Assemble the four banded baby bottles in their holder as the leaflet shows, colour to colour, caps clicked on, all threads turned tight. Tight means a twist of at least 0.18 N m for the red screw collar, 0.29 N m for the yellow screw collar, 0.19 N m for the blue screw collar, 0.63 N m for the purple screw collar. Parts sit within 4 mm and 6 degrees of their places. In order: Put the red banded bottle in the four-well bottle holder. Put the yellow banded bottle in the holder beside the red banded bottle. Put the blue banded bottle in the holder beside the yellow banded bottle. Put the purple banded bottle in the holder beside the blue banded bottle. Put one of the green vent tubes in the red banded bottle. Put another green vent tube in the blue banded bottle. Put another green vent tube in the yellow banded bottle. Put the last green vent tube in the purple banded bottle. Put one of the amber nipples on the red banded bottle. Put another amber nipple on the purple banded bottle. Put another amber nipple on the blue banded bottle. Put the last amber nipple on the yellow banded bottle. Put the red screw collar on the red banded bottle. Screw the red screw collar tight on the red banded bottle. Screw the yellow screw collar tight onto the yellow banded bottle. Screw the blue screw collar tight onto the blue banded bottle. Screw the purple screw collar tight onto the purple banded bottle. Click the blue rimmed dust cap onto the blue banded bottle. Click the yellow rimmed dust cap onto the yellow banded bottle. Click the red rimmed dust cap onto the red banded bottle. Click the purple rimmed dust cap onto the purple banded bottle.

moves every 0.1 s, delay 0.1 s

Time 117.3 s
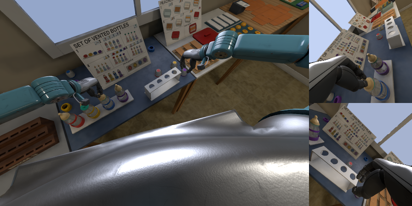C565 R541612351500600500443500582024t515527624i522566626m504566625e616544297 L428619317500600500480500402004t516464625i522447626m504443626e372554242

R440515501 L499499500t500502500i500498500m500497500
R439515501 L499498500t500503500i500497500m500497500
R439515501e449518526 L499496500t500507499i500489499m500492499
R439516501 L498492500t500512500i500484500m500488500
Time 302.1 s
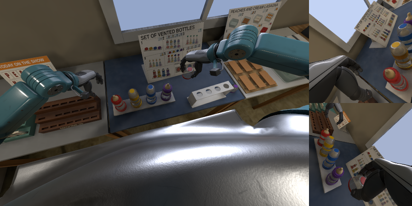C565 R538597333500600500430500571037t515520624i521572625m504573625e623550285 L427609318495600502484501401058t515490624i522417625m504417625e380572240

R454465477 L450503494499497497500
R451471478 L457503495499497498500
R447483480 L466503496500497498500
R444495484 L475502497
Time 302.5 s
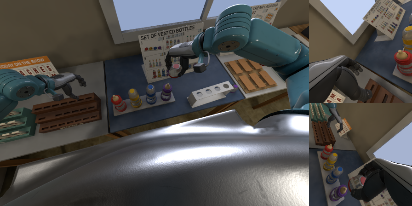C565 R518584324500600500430500571037t515520624i521572625m504573625e609557300 L407610315499600500489500401058t515490624i522417625m504417625e372563227

R442508487 L486501499
R442517490
R444524492 L500500500
R444526493e448516505
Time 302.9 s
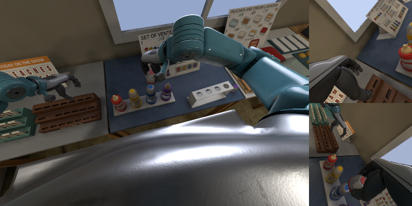C565 R494588319500600500430500571037t515520624i521572625m504573625e581566313 L402611315500600500490500401058t515490624i522417625m504417625e371560223

R444528494e450514501
R445528494e451513497
R445528494e453513493
R447527494e455510490 L500500500
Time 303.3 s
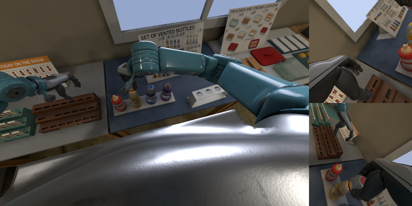C565 R471599316501600500430501571037t515520624i521572625m504573625e559572314 L402611315500600500490500401058t515490624i522417625m504417625e371560223

R451525495
R458522496
R467518497
R476514498t501527492i500482495
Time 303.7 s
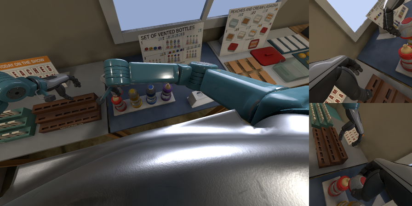C565 R451609314501600500430501571037t515520624i521572625m504573625e541575309 L402611315500600500490500400058t515490624i522417625m504417625e371560224

R487508499
hold
hold
hold
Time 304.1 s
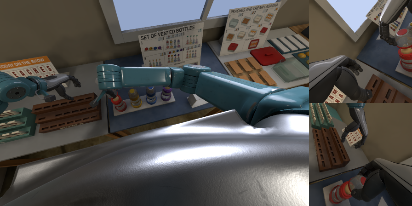C565 R446612313500600500430500571037t514520624i521572625m504573625e535576307 L402611315500600500490500401058t515490624i522417625m504417625e371560224

hold
R500509500
R500517499
R500521499
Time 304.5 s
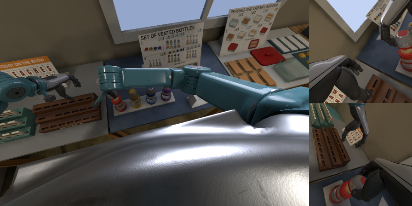C565 R446614313500600500430500571037t514520624i521572625m504573625e536577307 L402611315500600500490500401058t515490624i522417625m504417625e371560224

R500519500
R500516500
R500512500
R500510500
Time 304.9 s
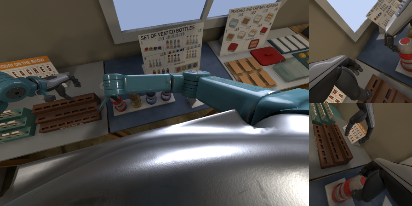C565 R446622313500600500430500571039t514519624i521572625m504574625e536580304 L402611315500600500490500401058t515490624i522417625m504417625e371560223

R500510500e501501500
R500510500
R501512500
R501513499
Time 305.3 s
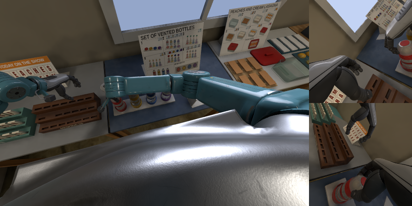C565 R445624314499600500430499571041t513517624i521573625m503574625e536580305 L402611315500600501490500401058t515490624i522417625m504417625e371560224

R502512499t504531492
R502507500
R502501500
R502499499
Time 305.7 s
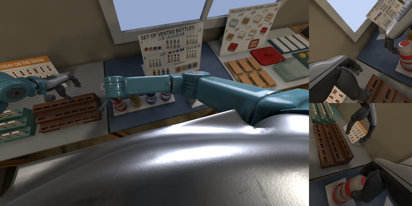C565 R446624313499600500430500571042t513517624i522573625m503575625e536580304 L402611315500600500490500401058t515490624i522417625m504417625e371560224

R501498499
hold
R500499500
hold
hold
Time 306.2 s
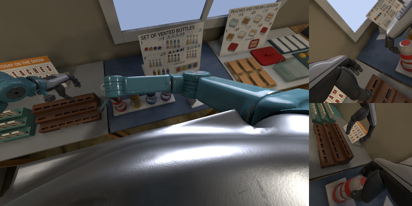C565 R446623313500600500430500571042t514517624i522573625m503575625e537580304 L402611315500600500490500401058t515490624i522417625m504417625e371560223

R500499500t501516498i499491499m501494499
R500498500t499500500i500499500m500499500
Rt500499500i500501500m500501500
R500498500t500499500i500501500m500502500
Rt500499500i500502500m500502500
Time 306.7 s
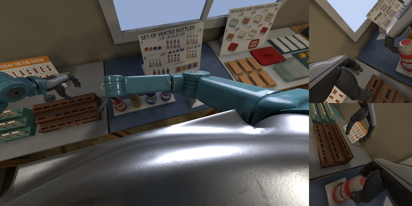C565 R446623313500600500430500571046t514514624i522574625m503576626e537580304 L402611315500600500490500401058t515490624i522417625m504417625e371560223

R500498500t500498500i500503500m500503500
R501496500t501494500i500509500m500508500
R501492500t501494500i500509500
R502484501t501496500
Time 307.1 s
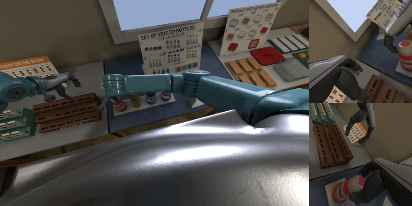C565 R446621313500600500430500571056t514510624i522581626m503582626e537580305 L402611315500600500490500401058t515490624i522417625m504417625e371560223

R505476502500501500500
R521471507500504500500
R538470513500506500500e529491515
R550474517500507500500e540491515
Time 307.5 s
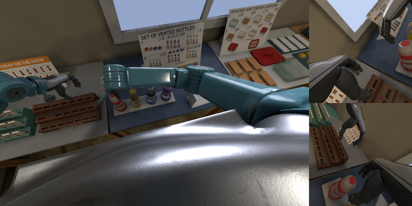C565 R452611315499600500433500574062t515508624i522585626m503585626e539578307 L402611315500600500490500401058t515490624i522417625m504417625e371560224

R555478518500507500500e545492512
R556480519500508499500
R557481519500508499500
R557482519499508499500
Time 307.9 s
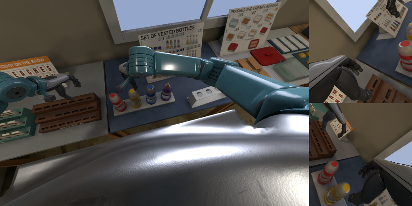C565 R475601323499600500441499581062t515508624i522585626m503585626e557574313 L402611315500600500490500401058t515490624i522417625m504417625e371560223

R557482519499508499500
R557481519500508499500e550484497
R557481519500509499500e550481494
R556481519500509500500
